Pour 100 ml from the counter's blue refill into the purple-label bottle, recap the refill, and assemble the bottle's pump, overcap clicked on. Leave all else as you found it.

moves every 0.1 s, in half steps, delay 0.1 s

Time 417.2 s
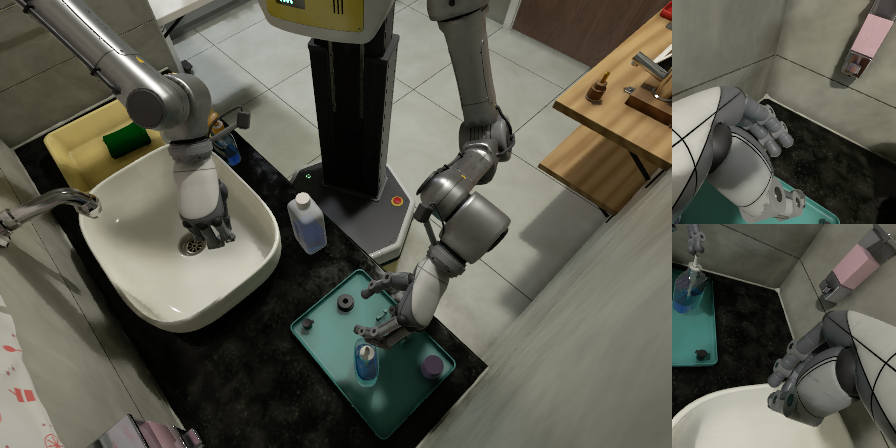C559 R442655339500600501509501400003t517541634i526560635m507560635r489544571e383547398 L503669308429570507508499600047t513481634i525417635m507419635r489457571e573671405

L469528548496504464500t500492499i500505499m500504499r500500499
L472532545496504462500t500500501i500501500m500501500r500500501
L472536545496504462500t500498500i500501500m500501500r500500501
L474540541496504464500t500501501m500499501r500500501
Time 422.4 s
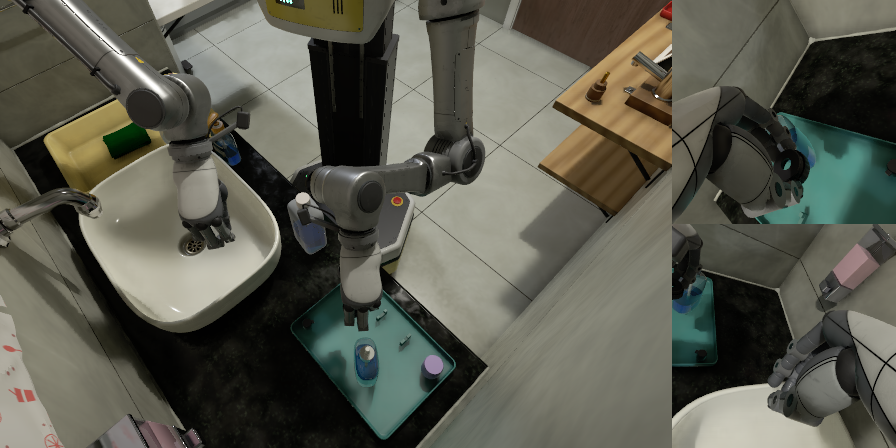C559 R442655339500600501509500400003t517541634i526560635m507560635r489544572e383547398 L500677309500600500484500599029t515472634i526427635m506428635r489453560e551668387

L526434425498476498500t502471490i497516495
L521452437498482500500t501472491i497515496m500511496
L518468455498486500500t501474492i497514496
L509482476t501475493m500510497
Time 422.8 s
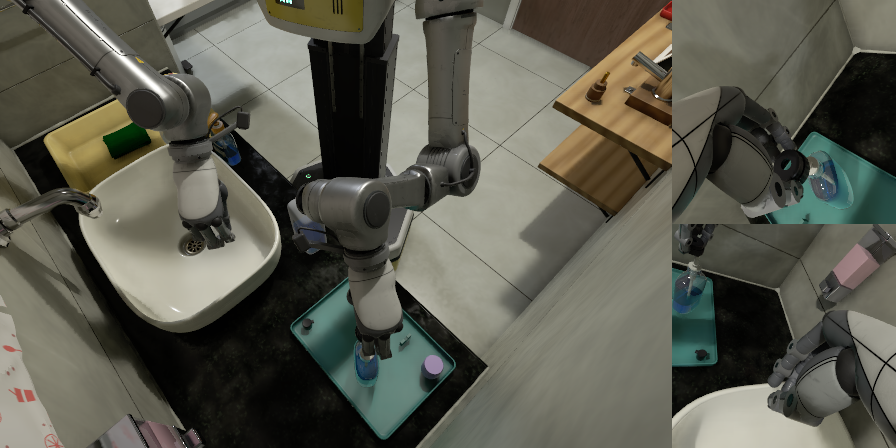C559 R442655339500600501509501400003t517541634i526560635m507560635r489544571e383547398 L505666295500600501470499595029t515472634i526426635m506428635r489453560e547660376

Lt500479494i498512497m500508497
L500498502t500484496i499510498m500506498
Lt500484496
Lt500484496
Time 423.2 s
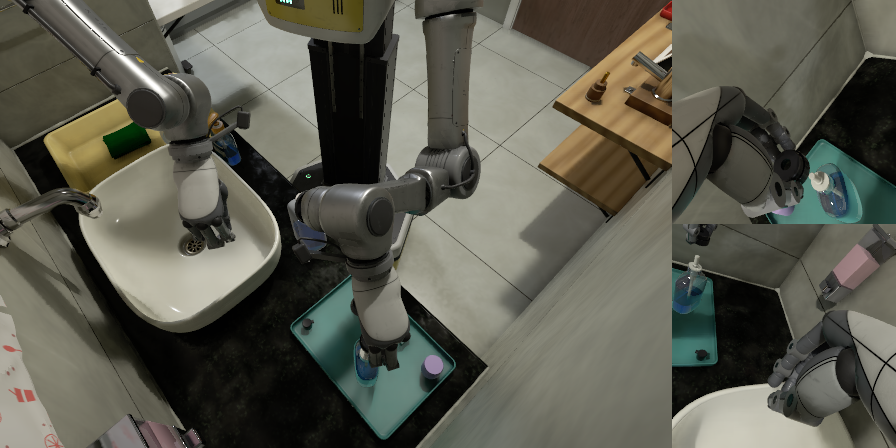C559 R442655339500600500509500400003t517541634i526560635m507560635r489544571e383547399 L506664293500600500467500595030t515473634i526426635m506427635r489453560e546660375

Lt500482495
L498502502t500482495
L498508502t500482495i498511497m500507498
L496518502t500481495e502500500
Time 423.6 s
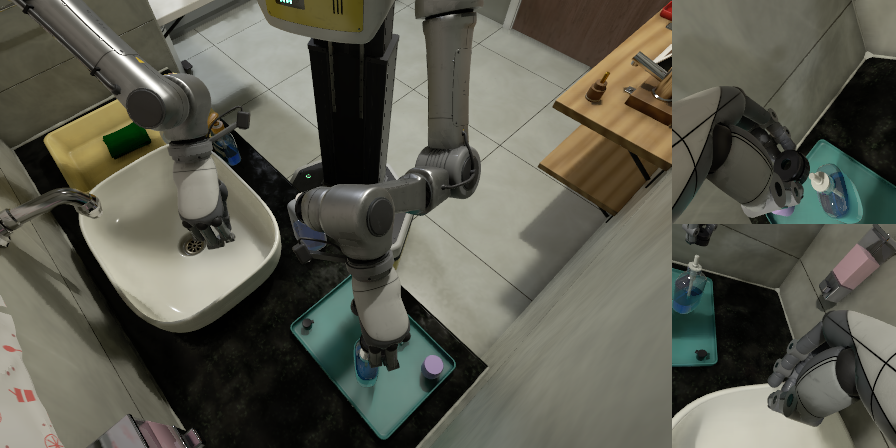C559 R442655339500600500509500400003t517541634i526560635m507560635r489544571e383547399 L506665293500600500468500595030t515473634i526426636m506427635r489453560e546660375

L494528502t500481495i498512497
L494532500t500480495m500508497
L494534502t499480495
L496532502t499481495
